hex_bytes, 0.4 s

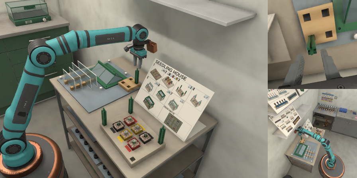R 52 691 1191, 0 100 0, -65 0 76, 34. Base. Camera 865, 2 60 80, 100 -4 0

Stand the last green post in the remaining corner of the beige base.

7FB7FA8C48077E8800AAA800800800
